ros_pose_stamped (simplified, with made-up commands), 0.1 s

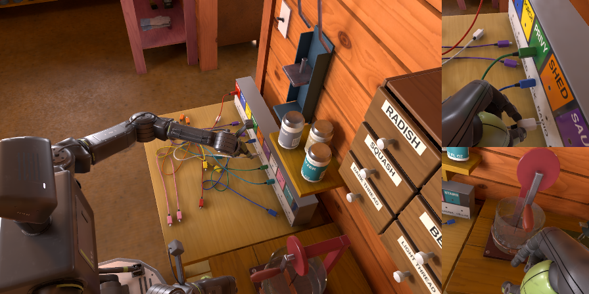R 399 -220 253, 9 37 -93, 97 -23 0, 12, tips 15 28 124, 15 66 125, 7 44 74, -10 40 66, -22 40 59. L 667 264 55, 58 -24 -78, 7 -94 35, 0, tips 15 -38 124, 17 -61 126, 7 -45 63, -10 -43 56, -22 -41 51. Base. Camera 318 -480 1125, 19 59 -78, 96 -29 1
right_pose: {position: {x: 0.3994, y: -0.2199, z: 0.2533}, orientation: {x: -0.771, y: -0.607, z: -0.152, w: 0.120}}
right_gripper: {position: 0.0125}
right_thumb: {thumb_x: 0.0148, thumb_y: 0.0275, thumb_z: 0.1243}
right_index: {index_x: 0.0148, index_y: 0.0663, index_z: 0.1253}
right_middle: {middle_x: 0.0067, middle_y: 0.0436, middle_z: 0.0739}
right_ring: {ring_x: -0.0097, ring_y: 0.0401, ring_z: 0.0658}
right_little: {little_x: -0.0218, little_y: 0.0396, little_z: 0.0590}
left_pose: {position: {x: 0.6675, y: 0.2645, z: 0.0551}, orientation: {x: 0.938, y: 0.086, z: 0.296, w: 0.157}}
left_gripper: {position: 0.0002}
left_thumb: {thumb_x: 0.0146, thumb_y: -0.0381, thumb_z: 0.1245}
left_index: {index_x: 0.0167, index_y: -0.0614, index_z: 0.1260}
left_middle: {middle_x: 0.0068, middle_y: -0.0451, middle_z: 0.0633}
left_ring: {ring_x: -0.0099, ring_y: -0.0428, ring_z: 0.0557}
left_little: {little_x: -0.0218, little_y: -0.0414, little_z: 0.0510}
base: {forward: 0.0000, left: 0.0000, turn_left: 0.000}

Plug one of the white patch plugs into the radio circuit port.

right_pose: {position: {x: 0.3994, y: -0.2198, z: 0.2532}, orientation: {x: -0.771, y: -0.607, z: -0.152, w: 0.120}}
right_thumb: {thumb_x: 0.0142, thumb_y: 0.0277, thumb_z: 0.1245}
right_index: {index_x: 0.0146, index_y: 0.0662, index_z: 0.1254}
right_middle: {middle_x: 0.0066, middle_y: 0.0432, middle_z: 0.0732}
right_ring: {ring_x: -0.0097, ring_y: 0.0401, ring_z: 0.0656}
right_little: {little_x: -0.0217, little_y: 0.0396, little_z: 0.0591}
left_pose: {position: {x: 0.6691, y: 0.2646, z: 0.0558}, orientation: {x: 0.938, y: 0.094, z: 0.297, w: 0.154}}
left_gripper: {position: 0.0005}
left_thumb: {thumb_x: 0.0181, thumb_y: -0.0683, thumb_z: 0.1105}
left_index: {index_x: 0.0209, index_y: -0.0305, index_z: 0.1117}
left_middle: {middle_x: 0.0068, middle_y: -0.0451, middle_z: 0.0634}
left_ring: {ring_x: -0.0099, ring_y: -0.0429, ring_z: 0.0553}
left_little: {little_x: -0.0213, little_y: -0.0409, little_z: 0.0518}
base: {forward: 0.0000, left: 0.0002, turn_left: 0.000}
